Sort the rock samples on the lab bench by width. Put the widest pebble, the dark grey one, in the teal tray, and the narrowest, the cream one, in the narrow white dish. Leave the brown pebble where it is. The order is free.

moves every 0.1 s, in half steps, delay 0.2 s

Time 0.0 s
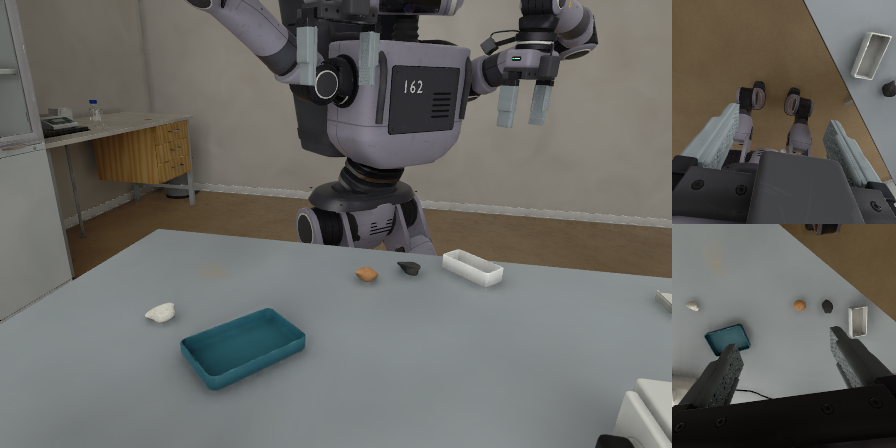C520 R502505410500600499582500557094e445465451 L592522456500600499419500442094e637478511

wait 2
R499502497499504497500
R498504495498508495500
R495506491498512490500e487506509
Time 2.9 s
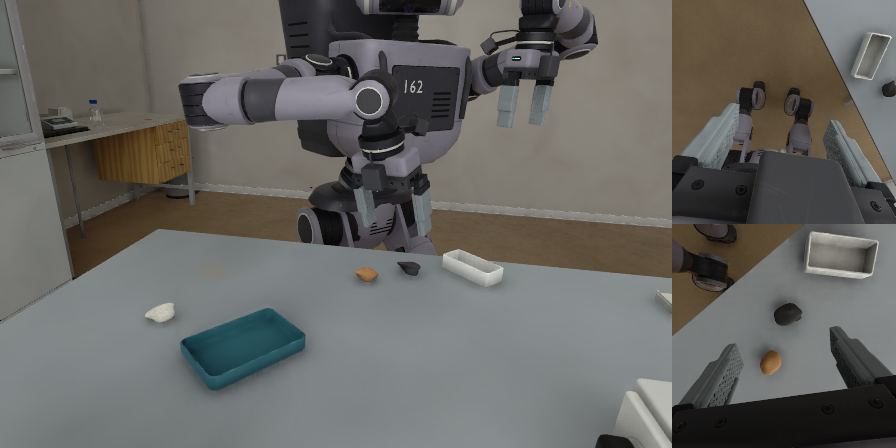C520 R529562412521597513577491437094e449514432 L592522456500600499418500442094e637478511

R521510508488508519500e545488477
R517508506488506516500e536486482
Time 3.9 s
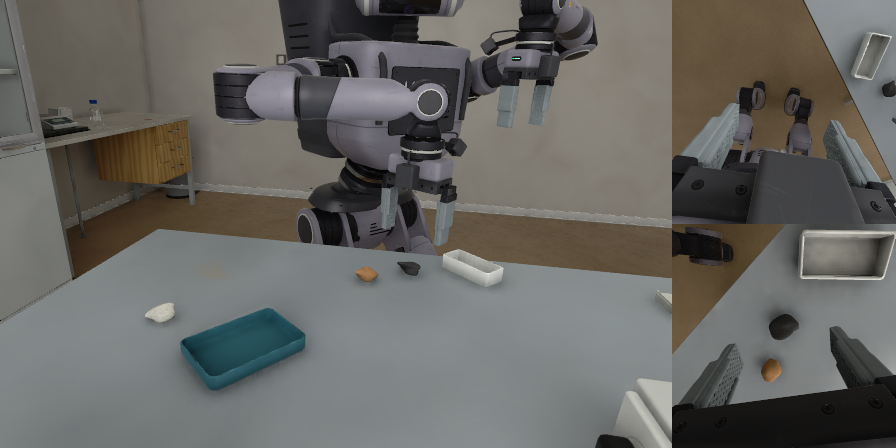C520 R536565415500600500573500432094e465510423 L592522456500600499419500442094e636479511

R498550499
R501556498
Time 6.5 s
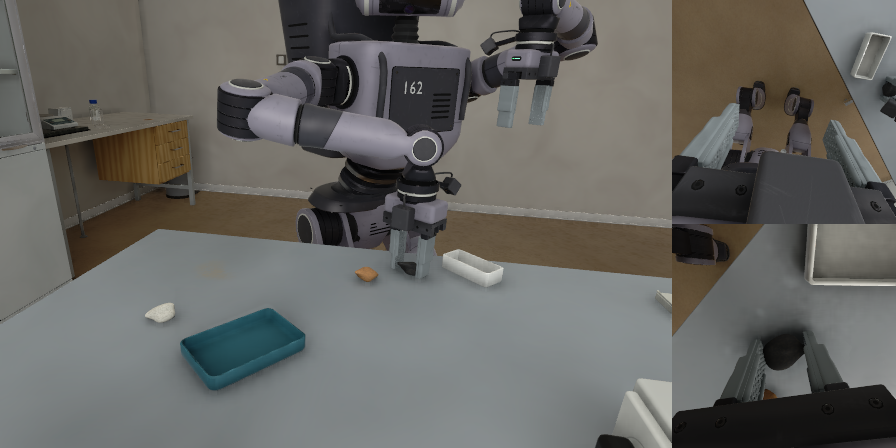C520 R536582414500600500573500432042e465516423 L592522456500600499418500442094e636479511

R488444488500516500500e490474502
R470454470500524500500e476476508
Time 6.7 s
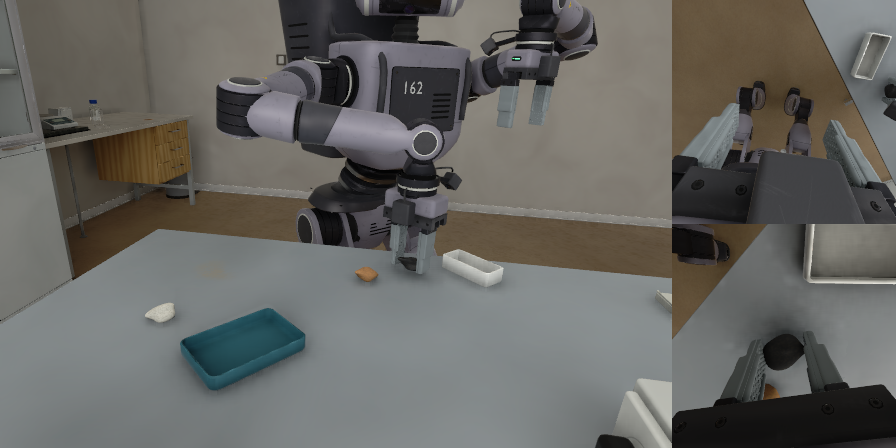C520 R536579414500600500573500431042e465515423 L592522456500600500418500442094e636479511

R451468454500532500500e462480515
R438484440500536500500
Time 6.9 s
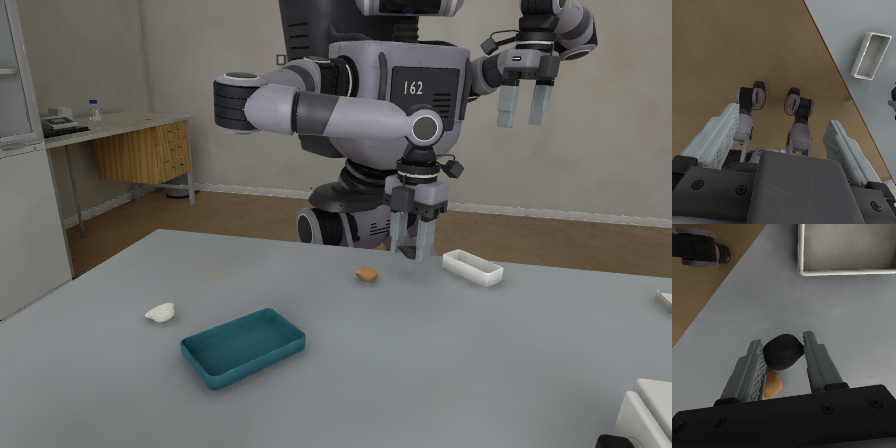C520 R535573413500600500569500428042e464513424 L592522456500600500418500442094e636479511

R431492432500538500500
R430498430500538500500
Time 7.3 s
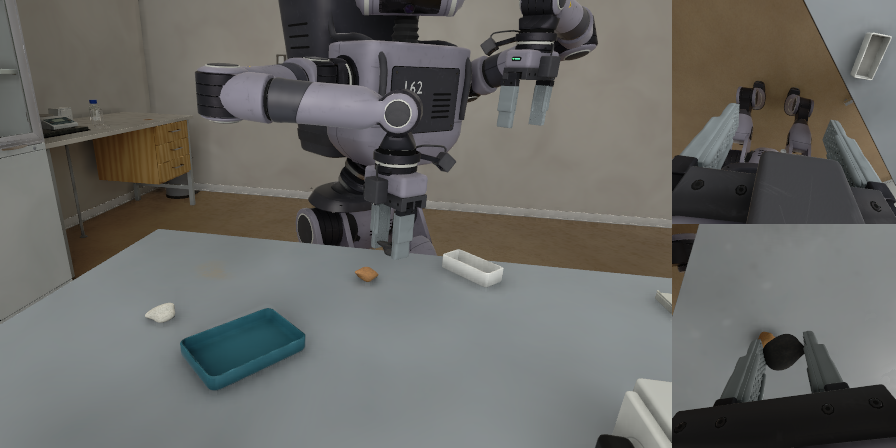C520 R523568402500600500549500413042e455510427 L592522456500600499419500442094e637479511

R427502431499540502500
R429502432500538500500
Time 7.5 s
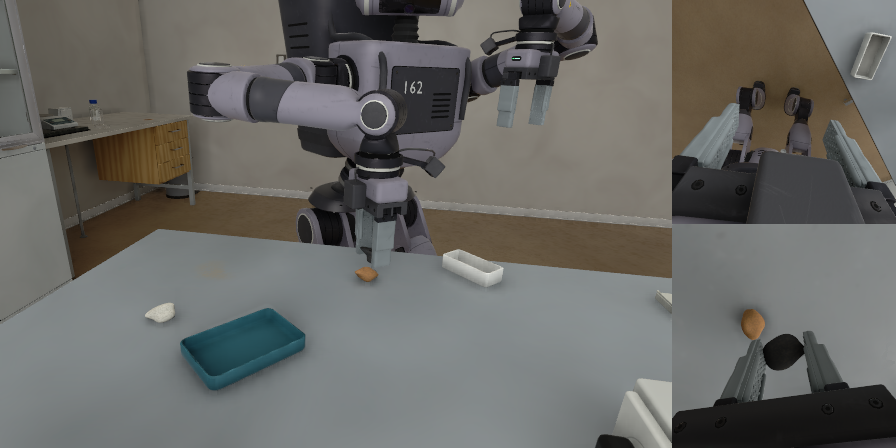C520 R515568394500600500537500407042e452510429 L592522456500600499419500442094e637479511

R428500429500538500500
R430500430499538502500
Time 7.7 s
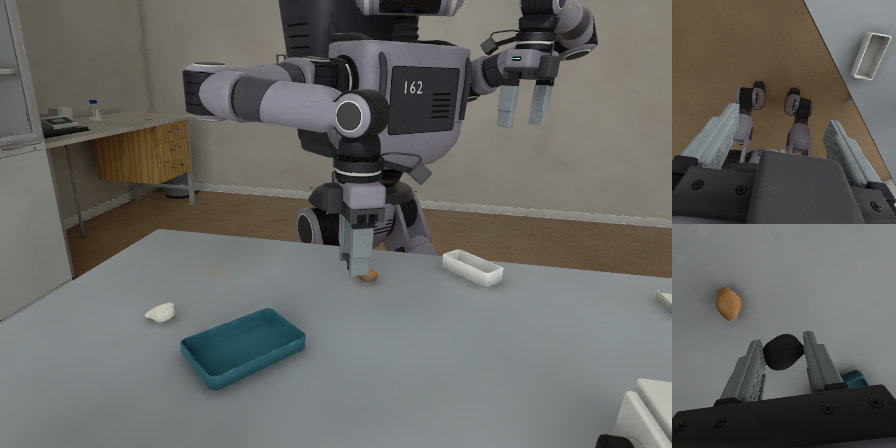C520 R508568387500600500523500403042e450510430 L592522456500600499418500442094e636479511

R430502430499538502500
R430504430497540501500
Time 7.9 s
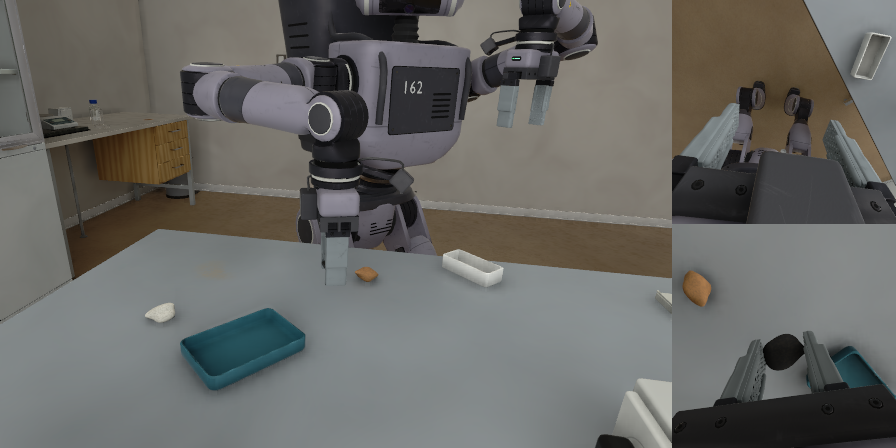C520 R500568380500600501509501400042e449510431 L592522456500600499418500442094e636479511

R429504432498538499500
R437506438498534499500
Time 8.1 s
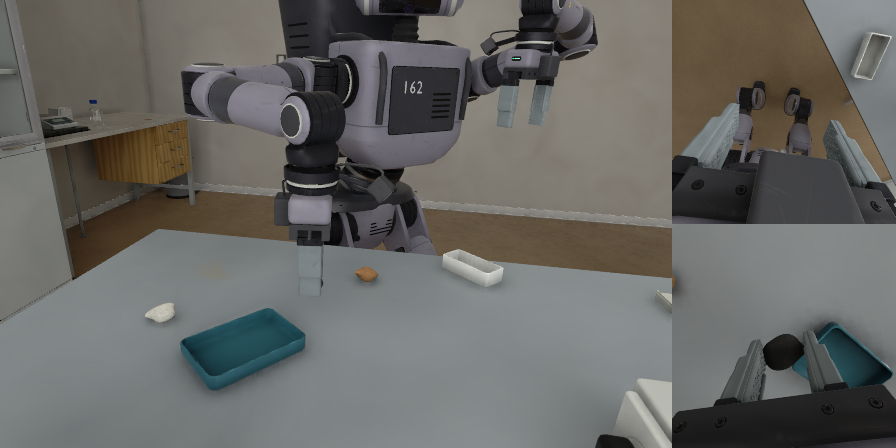C520 R493569372500600501495501400042e450510430 L592522456500600499418500442094e636479511

R447508445499530502500
R460508458499522502500
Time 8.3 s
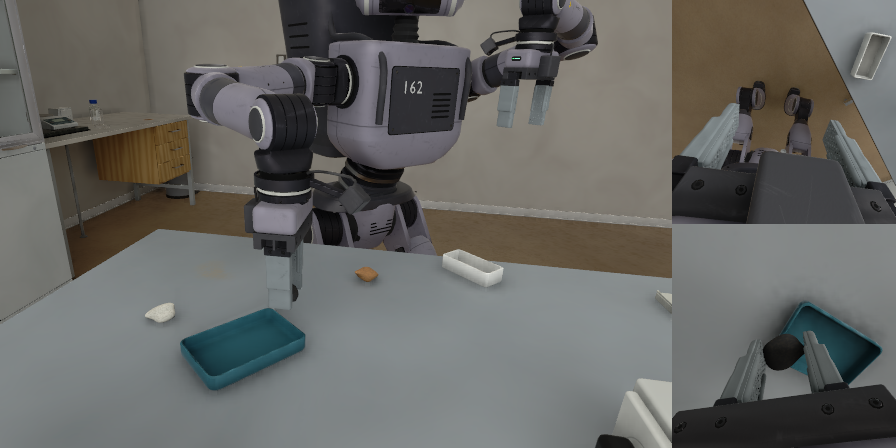C520 R487569367500600500484500401042e452511429 L592522456500600499418500442094e636479511

R474504472499516502500
R486502487
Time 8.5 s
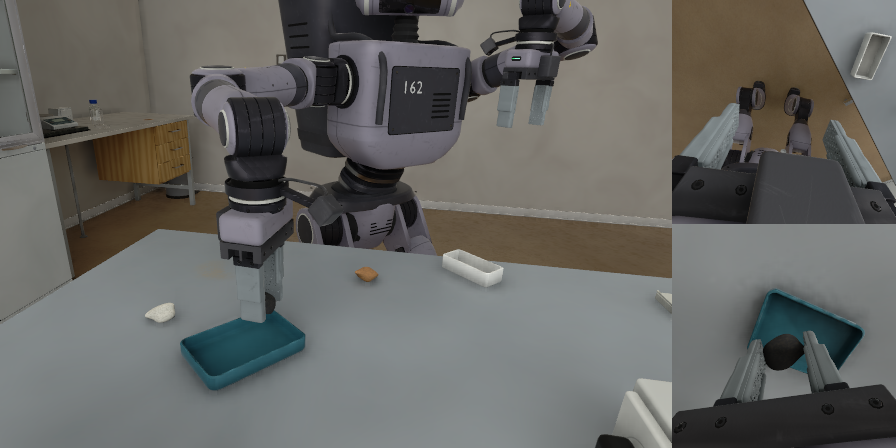C520 R480570361501600501472501404042e455511427 L592522456500600499418500442094e636479511

hold
hold
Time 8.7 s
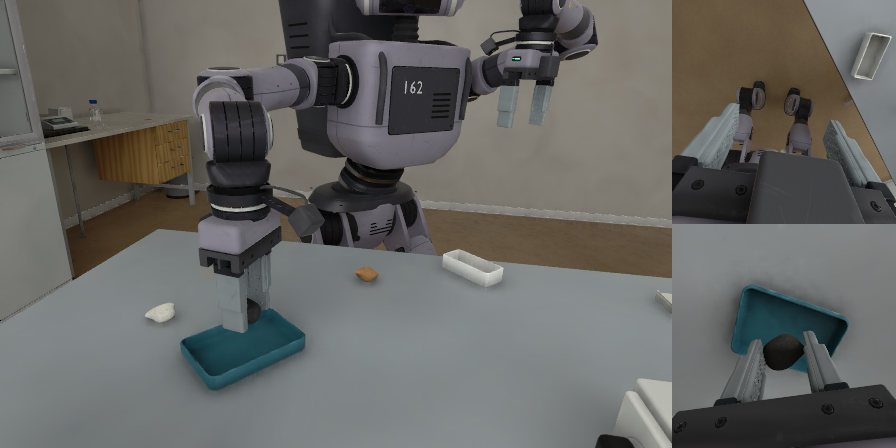C520 R476570356500600501464501407042e458512426 L592522456500600499418500442094e636479511

hold
R500516500
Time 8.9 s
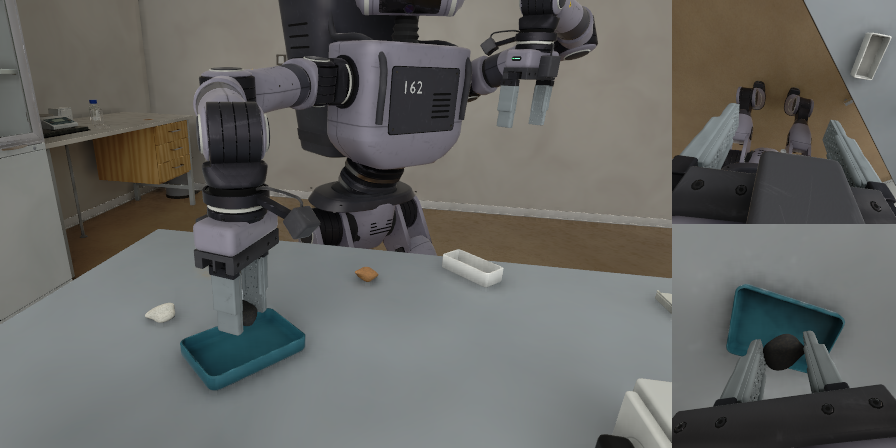C520 R475571356500600500463500407042e458512426 L592522456500600499419500442094e636479511

R497530501
R496538503
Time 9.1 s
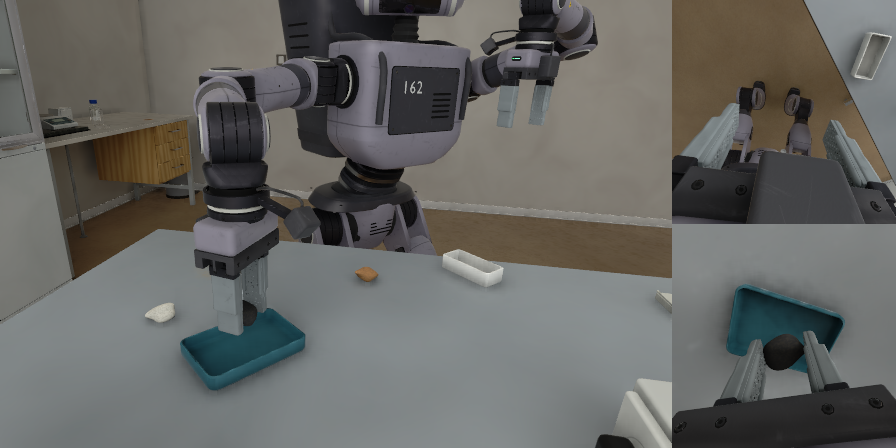C520 R475571356500600500463500407042e458512426 L592522456500600499419500442094e636479511

R497536501
R500530500e504504502
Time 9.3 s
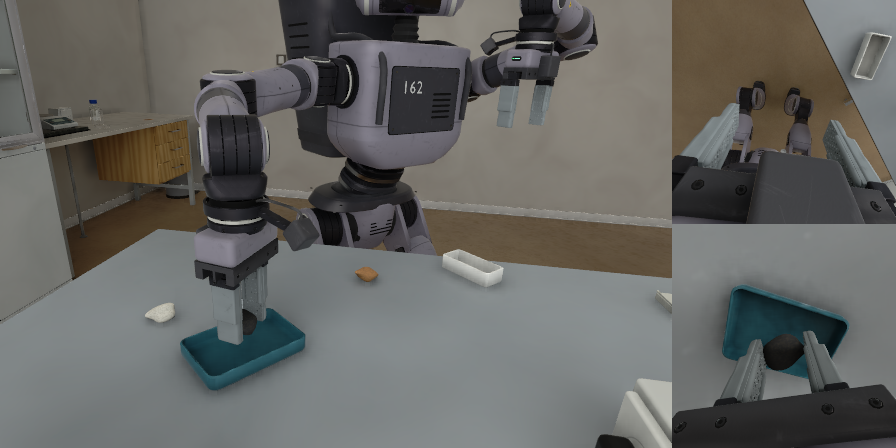C520 R475574356500600500463500407042e459513426 L592522456500600499419500442094e636479511

R500522500
R500512500
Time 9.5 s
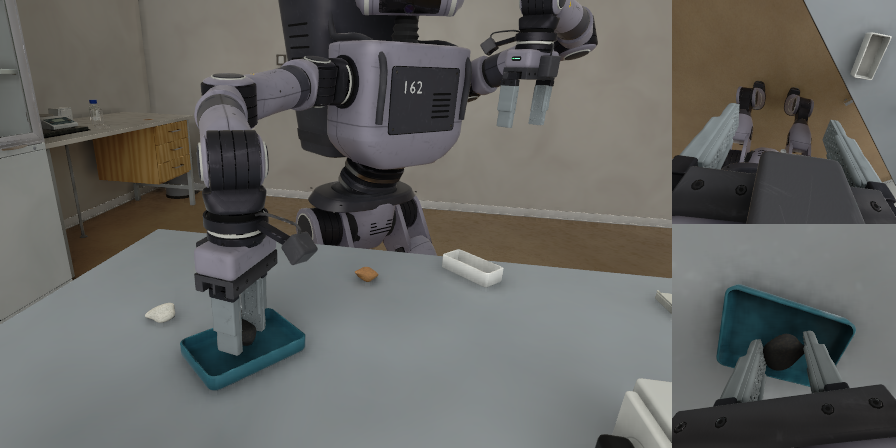C520 R474578356500600500463500407042e459514426 L592522456500600499418500442094e636479511

R500506500500500500514
hold
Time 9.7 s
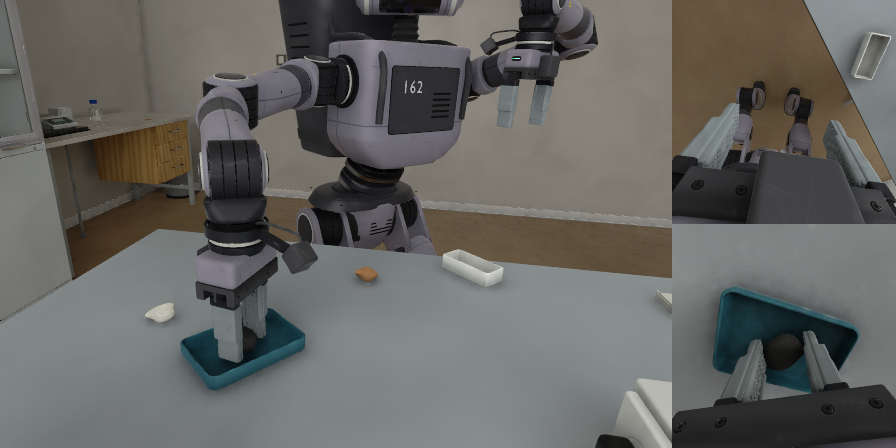C520 R475580356500600500463500407042e459514426 L592522456500600499418500442094e636478511

hold
hold
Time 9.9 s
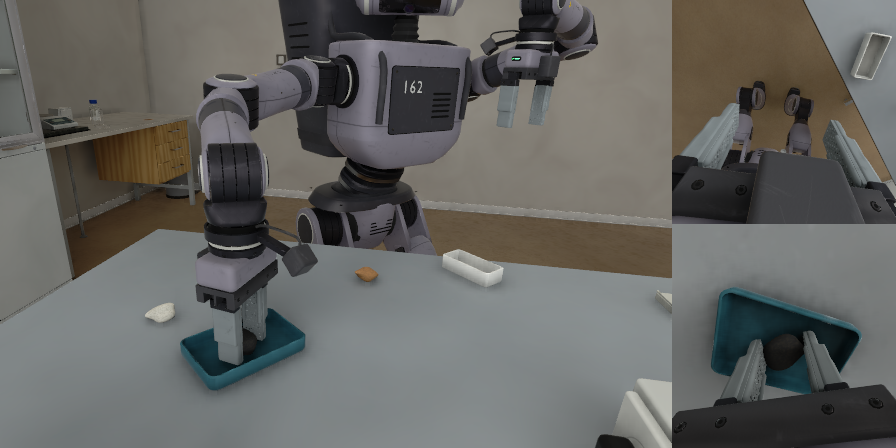C520 R475581356500600500463500407042e460514426 L592522456500600499418500442094e636478511

hold
hold
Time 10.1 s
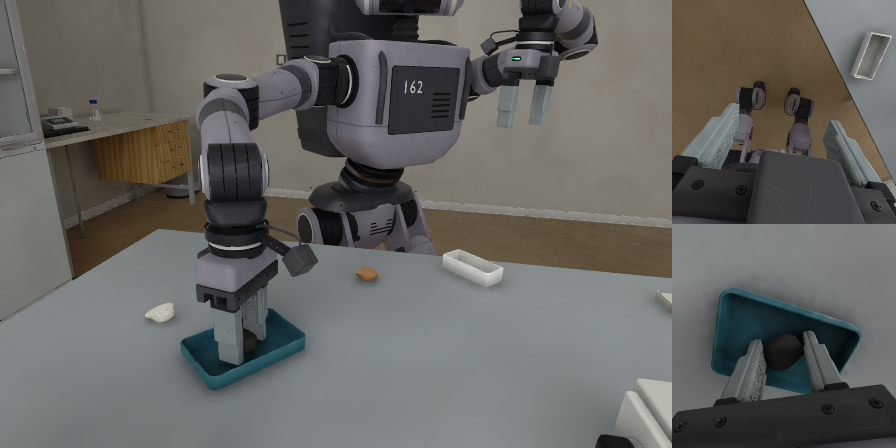C520 R475581356500600500463500407053e460515425 L592522456500600500418500442094e636478511

R500502500
hold
hold
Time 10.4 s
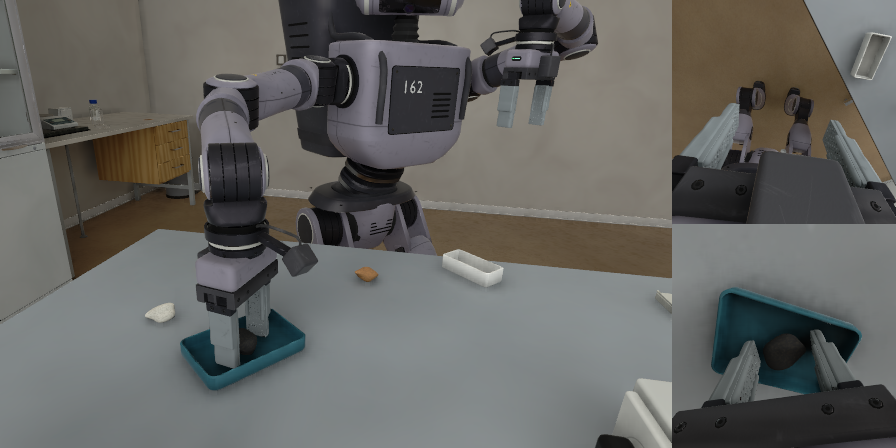C520 R475581356500600500463500407056e460514426 L592522456500600499418500442094e637478511

hold
R500484500
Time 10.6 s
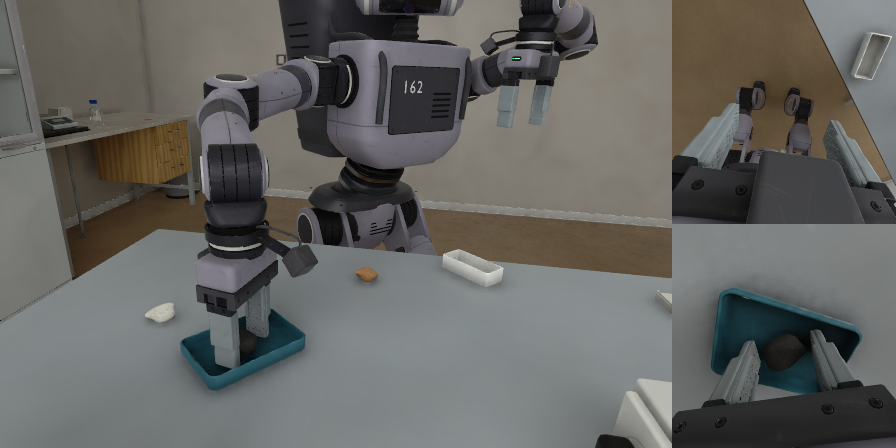C520 R475581356500600500463500407056e460515425 L592522456500600499419500442094e637478511

R499466502500502500500
R497454501498510499500
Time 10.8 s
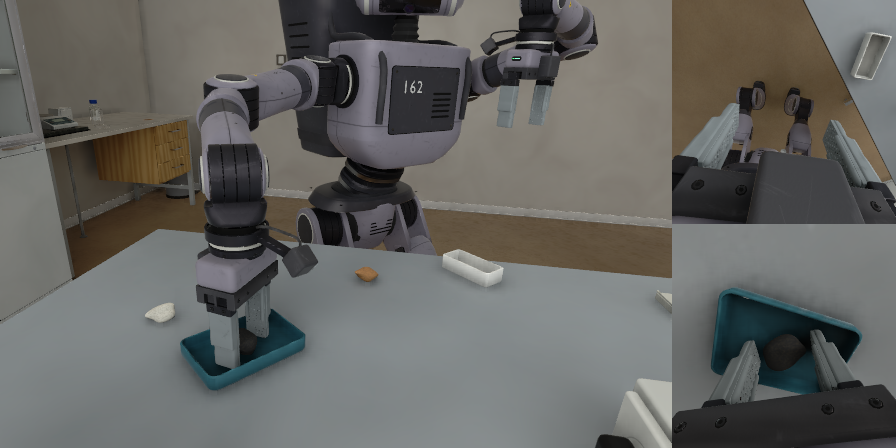C520 R475581356500600500463500407056e460515425 L592522456500600499419500442094e637478511

R494452504500520500500
R483456507500528500500
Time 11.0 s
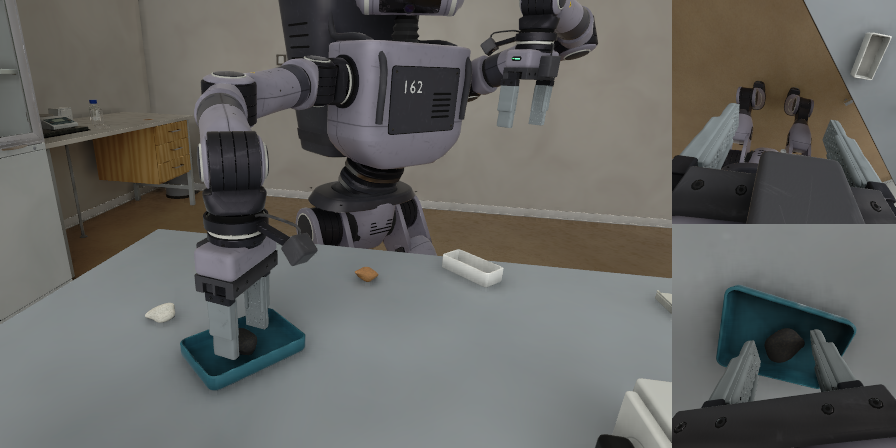C520 R474577356500600500462500408056e459513426 L592522456500600500419500442094e637478511

R472464515500534500524
R463474520500536500500
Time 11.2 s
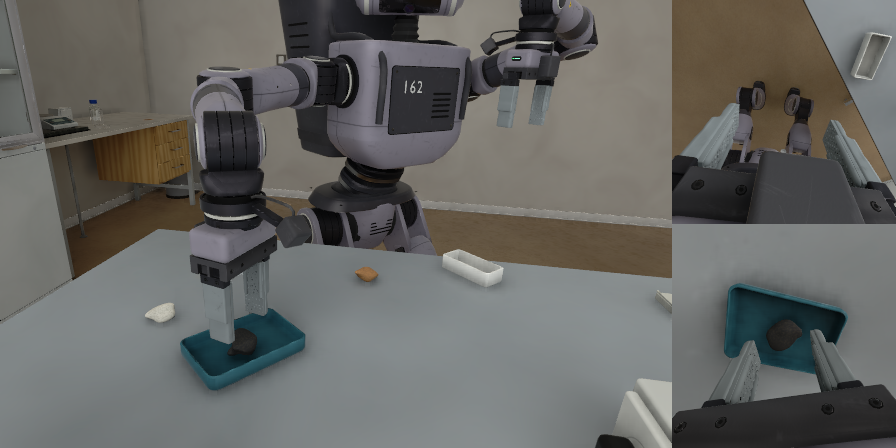C520 R474572357500600500454500411056e457512426 L592522456500600500419500442094e637478511

R458480522500536500500
R457486524500536500500
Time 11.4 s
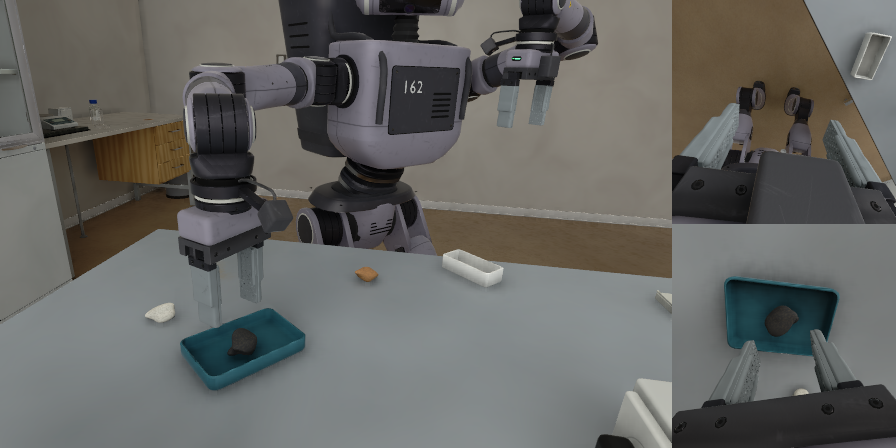C520 R470568358500600500443500418056e454510428 L592522456500600500418500442094e636478511

R456490525500536500500
R455494524502536501500
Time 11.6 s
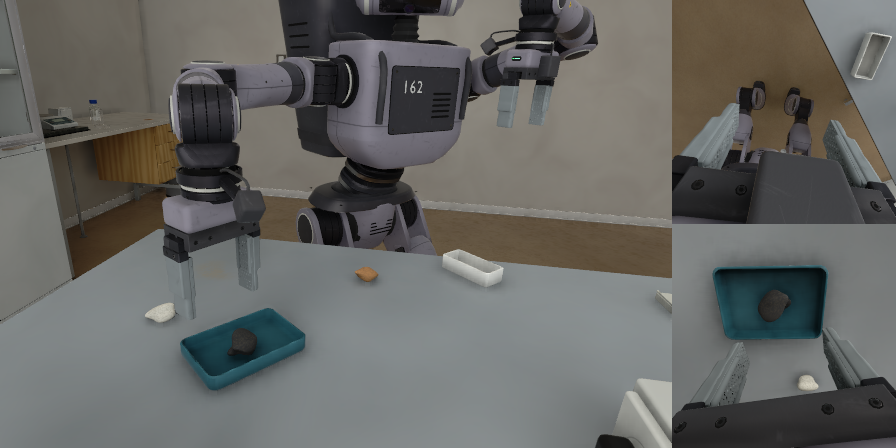C520 R467567360500600499435500424080e450509430 L592522456500600500418500442094e637478511

R455494523502536501500
R455496523500536500500
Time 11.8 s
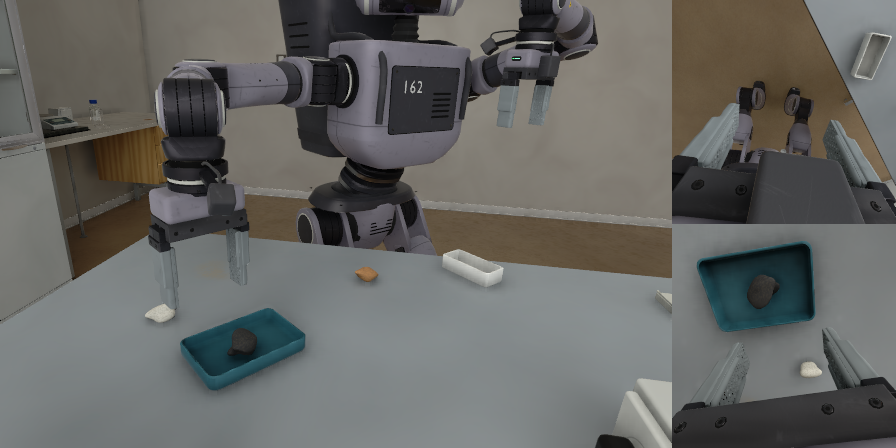C520 R461565363500600499424499435080e446509433 L592522456500600500418500442094e637478511

R456498525500536500500
R455500524500536500500
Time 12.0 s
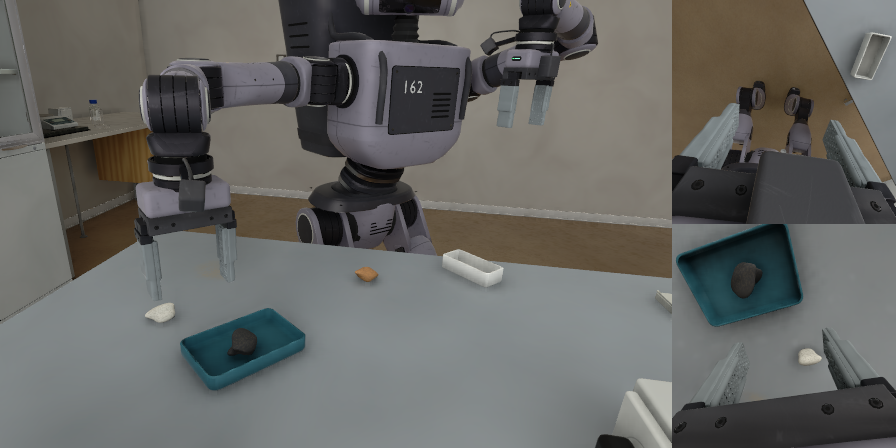C520 R457565366500600500416500446080e443508436 L592522456500600500418500442094e637478511

R457500524501536498500
R461502521501532498500
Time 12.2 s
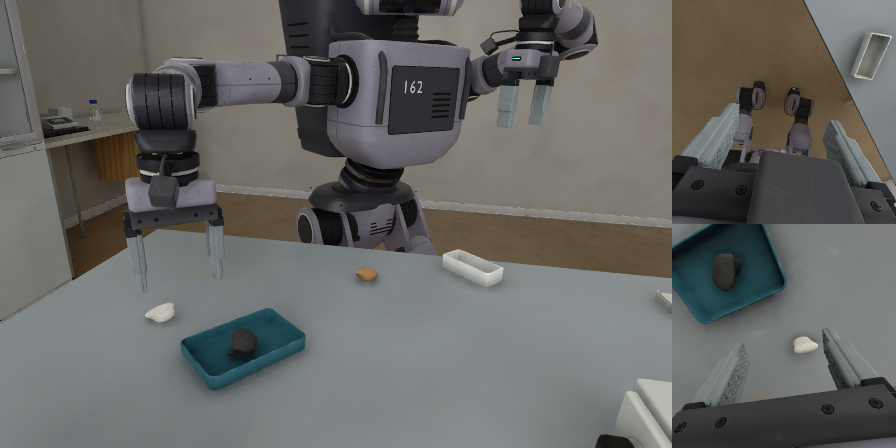C520 R453565368500600500411500455080e439508438 L592522456500600499418500442094e637478511

R467502517500528500500
R476502513500520500500
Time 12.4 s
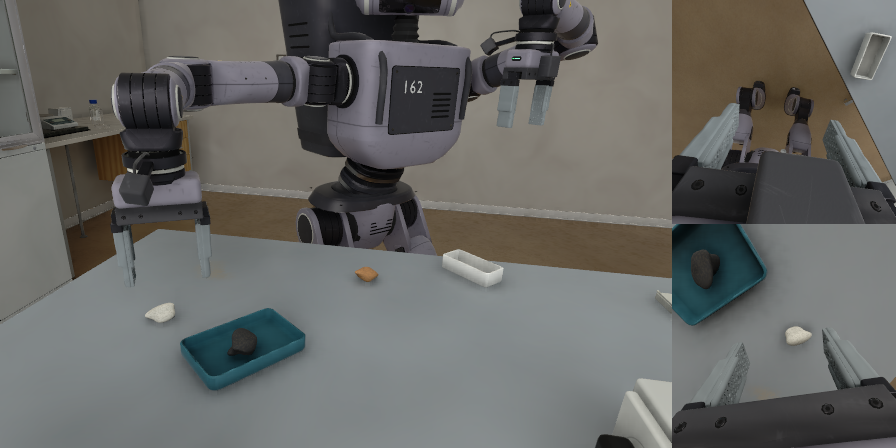C520 R447565371500600500405500470080e436508441 L592522456500600500418500442094e637478511

R484502510500514500500
R491502505
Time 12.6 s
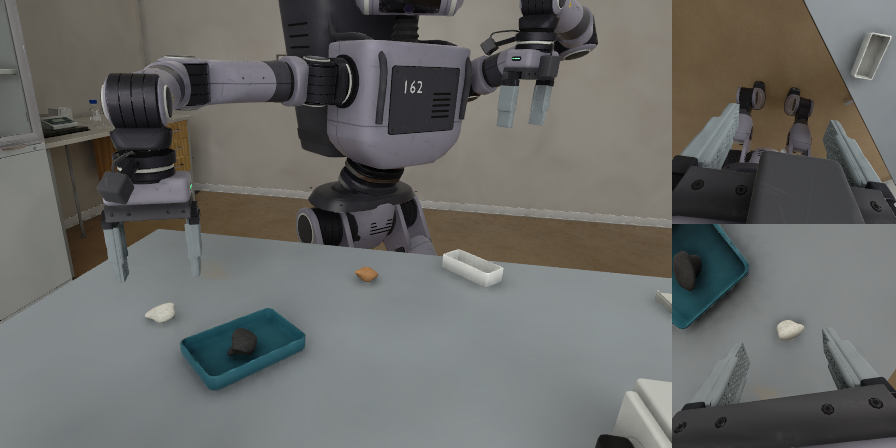C520 R444565372500600500402500479080e434507443 L592522456500600500418500442094e637478511

hold
hold
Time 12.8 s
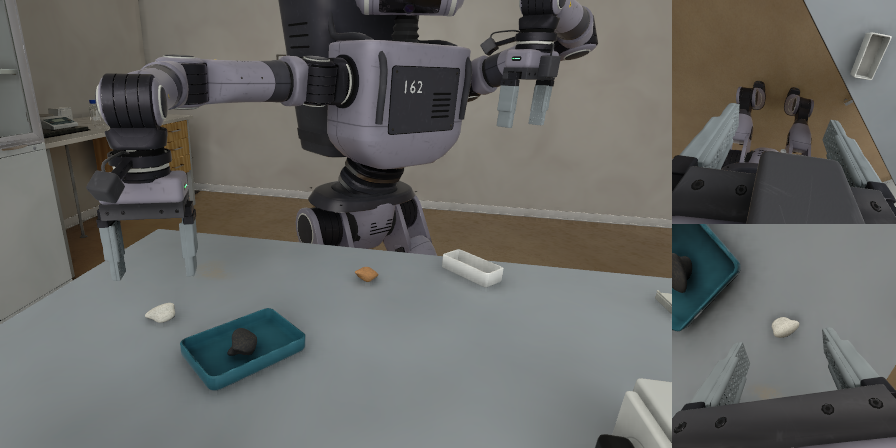C520 R443565373500600500401500483080e433507445 L592522456500600499418500442094e637478511

R500500500
R500502500500500500481
R499514502
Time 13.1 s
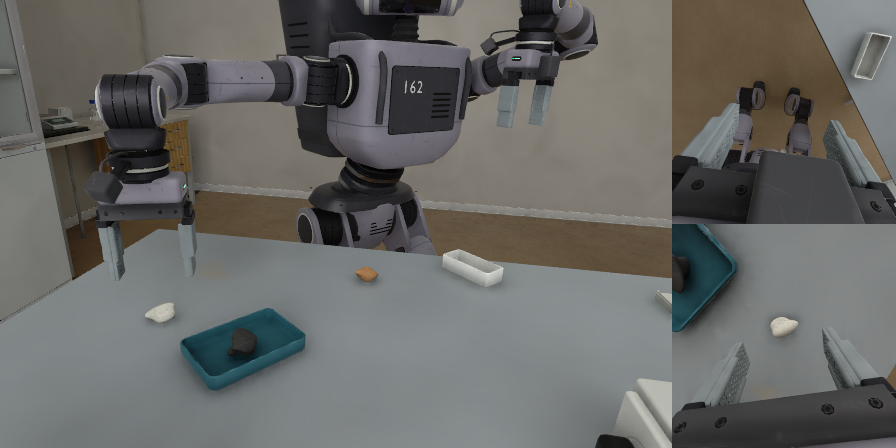C520 R443565373500600500401500483080e433507445 L592522456500600499418500442094e636478511

R498530504
R498548504
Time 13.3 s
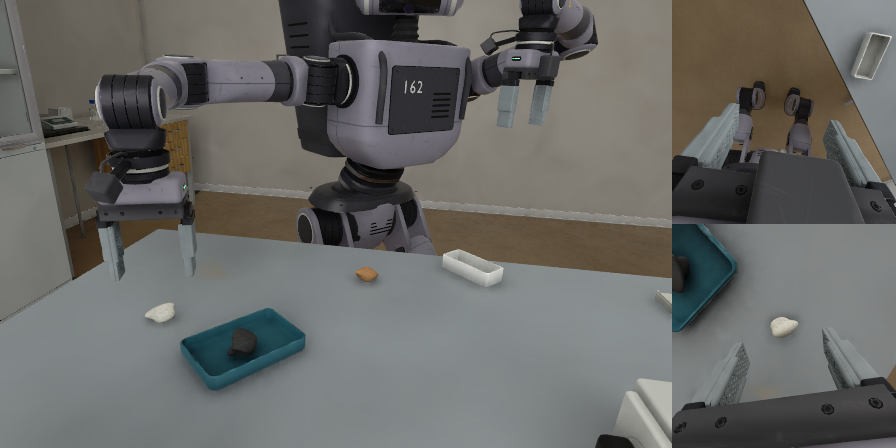C520 R442566373500600500401500483080e433507445 L592522456500600499418500442094e637478511

R498558504
R499554502
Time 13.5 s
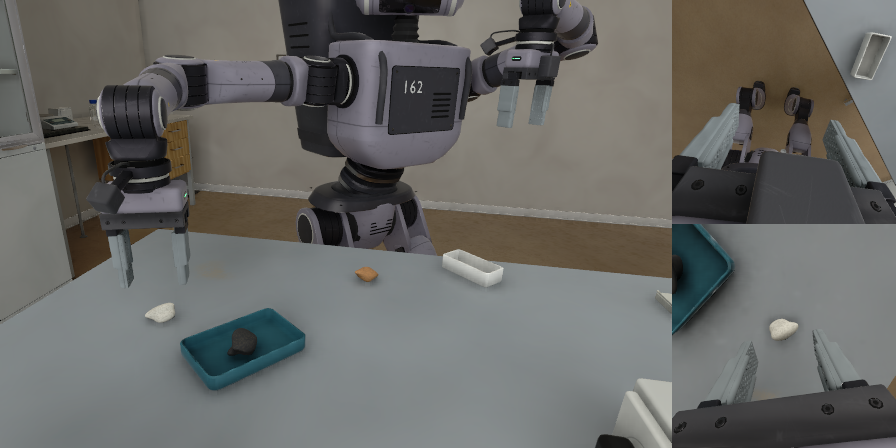C520 R442568374500600500401500483061e433507445 L592522456500600499418500442094e637478511

R499542502
R500530500
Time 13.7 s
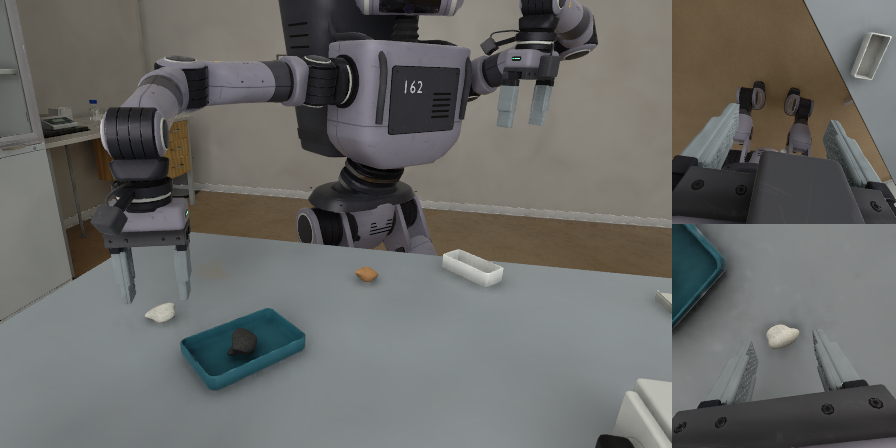C520 R442576374500600500401500483061e433508445 L592522456500600499418500442094e637478511

R500520500
R500512500
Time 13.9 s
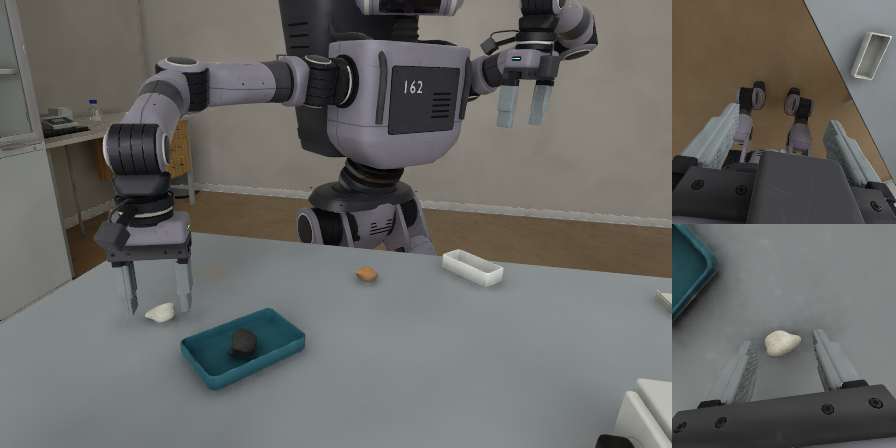C520 R442580374500600500401500483061e434509444 L592522456500600499418500442094e637478511

hold
hold
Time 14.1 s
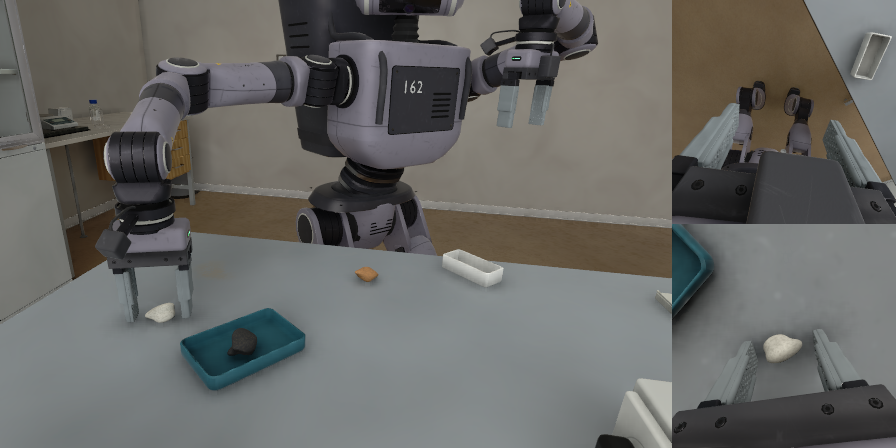C520 R442582374500600500401500483061e434509444 L592522456500600499418500442094e637478511

R500500500500500500460
R500500500500500500460
R500500500500500500460
hold
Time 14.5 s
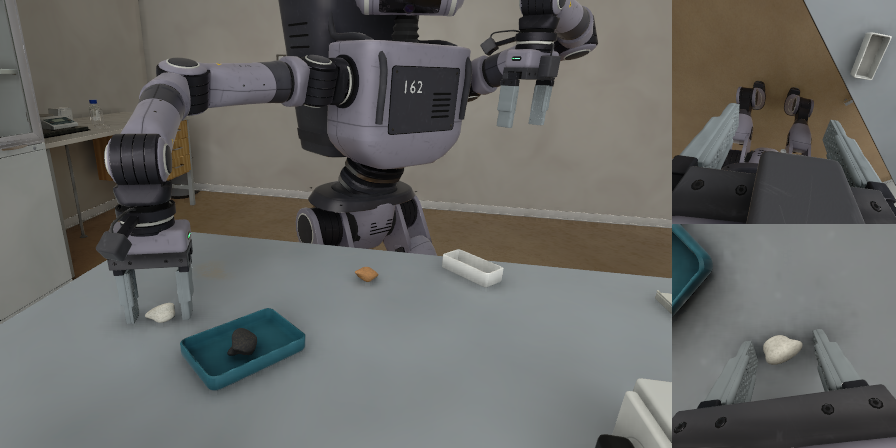C520 R442582374500600500401500483061e434509444 L592522456500600499419500442094e637478511

R500500500500500500461
hold
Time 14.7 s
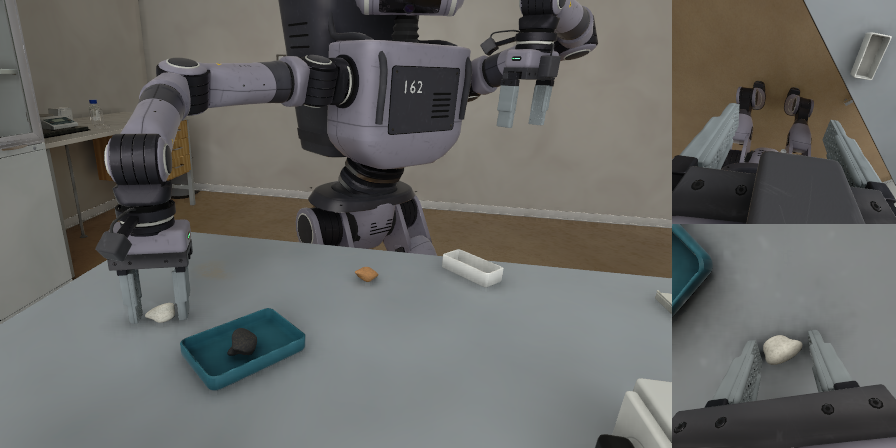C520 R442582374500600500401500483039e434509444 L592522456500600499419500442094e637478511

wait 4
R500484500
R500464500
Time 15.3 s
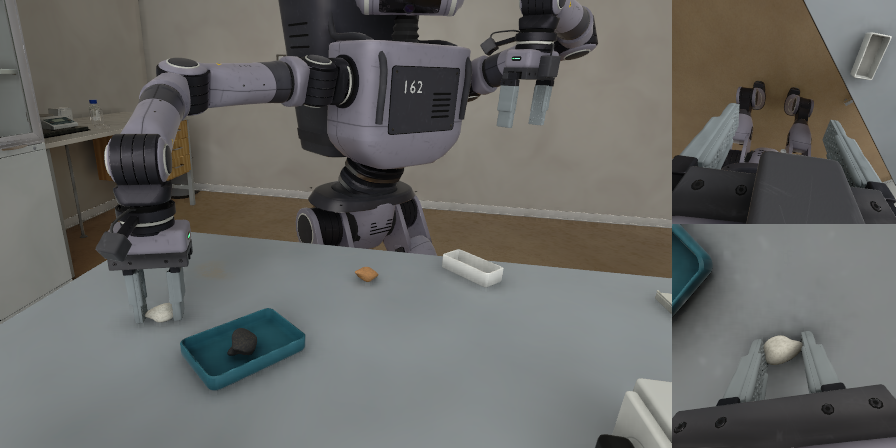C520 R442582374500600500401500483038e434509444 L592522456500600499418500442094e637478511

R504448502500504500500
R515444505500510500500
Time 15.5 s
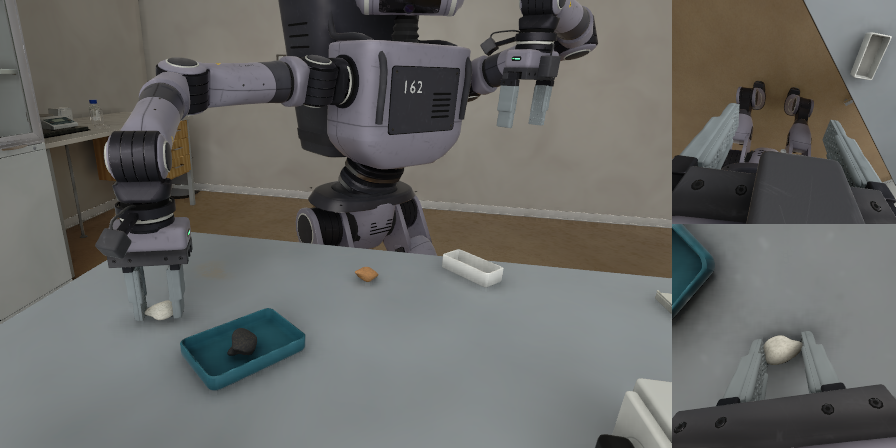C520 R442581374500600500401500483038e434509444 L592522456500600500418500442094e636478511

R539454512502516501500
R563466522502520501500
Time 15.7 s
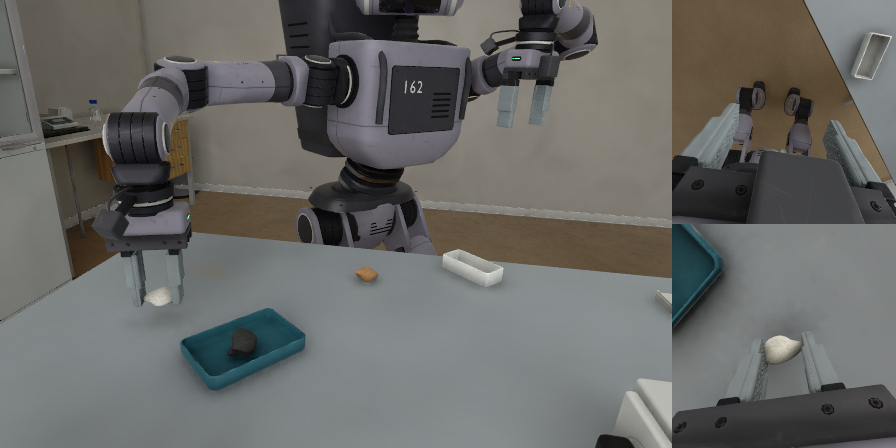C520 R442576374500600500401500484038e433508445 L592522456500600500418500442094e636478511

R586482529500522500500
R599492535500524500500
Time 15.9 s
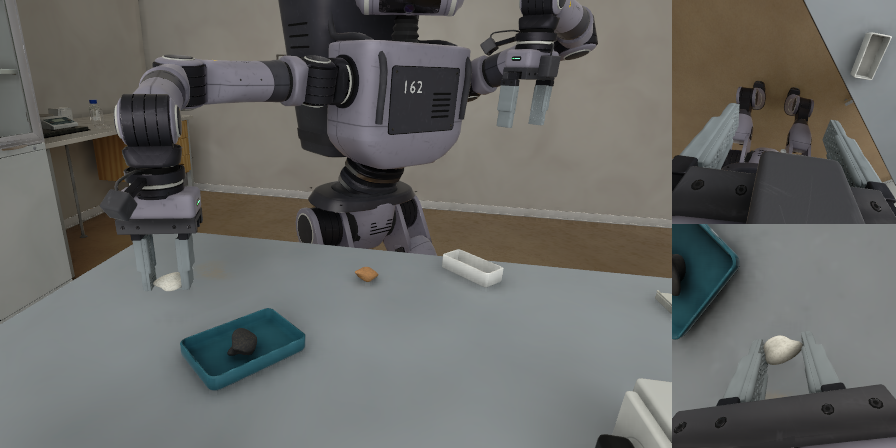C520 R448570376500600500400500491038e432507446 L592522456500600500419500442094e637478511

R605498536500526500500
R608500535500528500500
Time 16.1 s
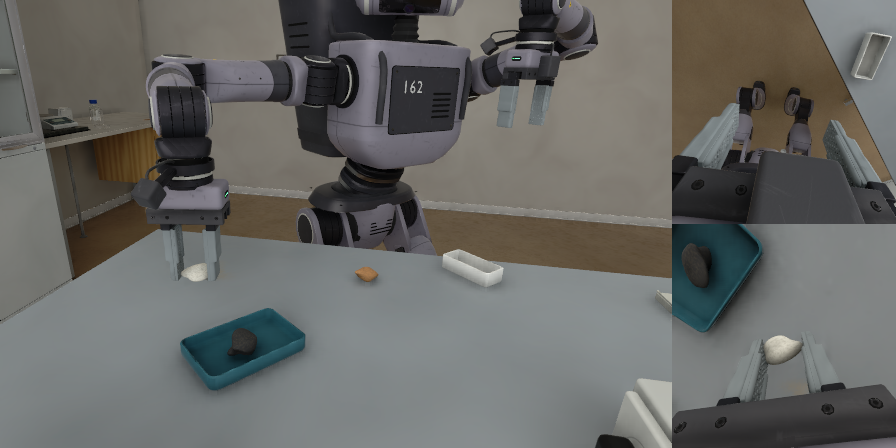C520 R457568379500600499400500500038e432507446 L592522456500600500418500442094e636478511

R607502537501528498500
R605502536501528498500
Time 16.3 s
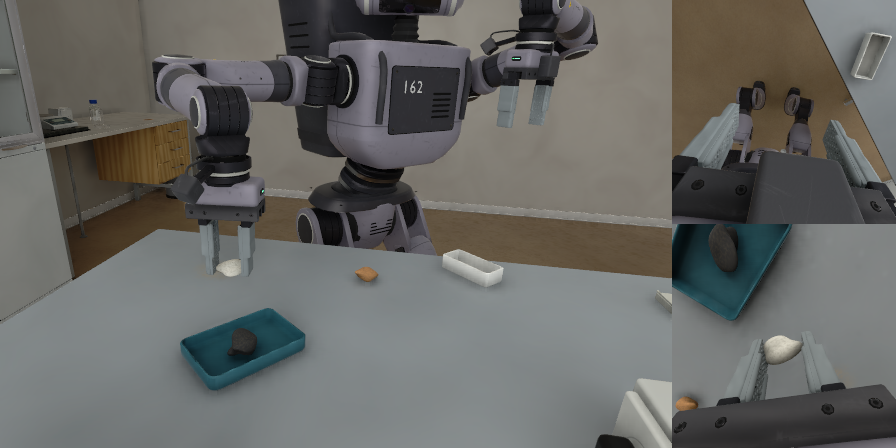C520 R468568383499600499400500509038e432507446 L592522456500600500418500442094e636478511

R603500535503528499500e531502468 Le500500500
R605500536502528501500
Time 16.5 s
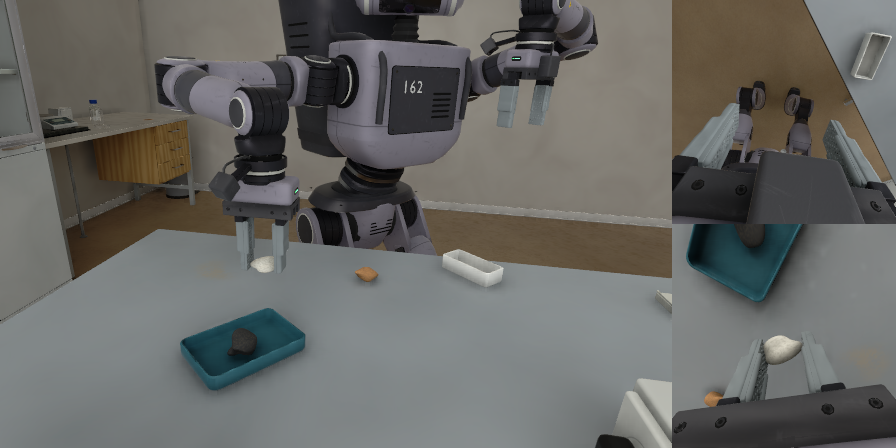C520 R477568386500600499401500517038e434508444 L592522456500600500418500442094e636478511

R608500535500528500500
R604502538500528500500
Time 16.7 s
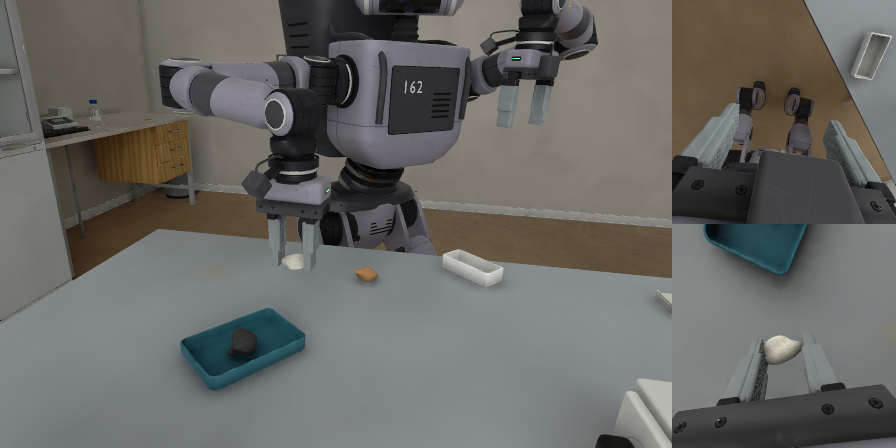C520 R490568390500600500404500529038e437508441 L592522456500600500418500442094e636478511

R605500536501528498500
R605500536501526498500
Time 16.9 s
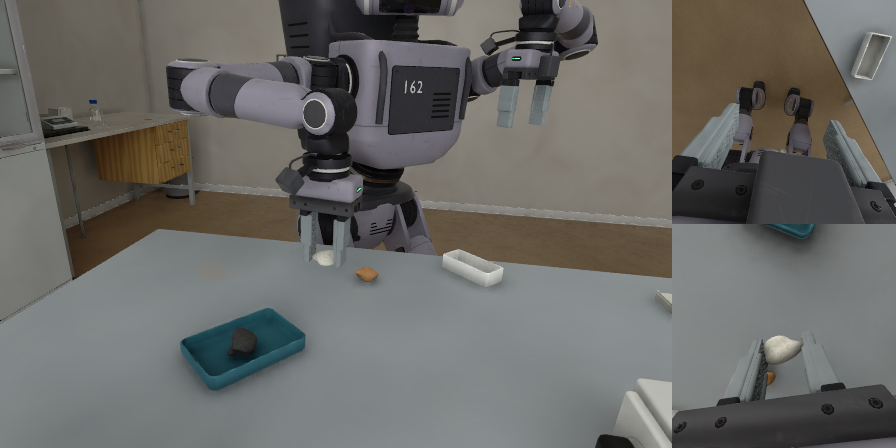C520 R499568393499600500407500536038e442509436 L592522456500600500418500442094e636478511

R606500534500526500500
R605500536500528500500e576500459
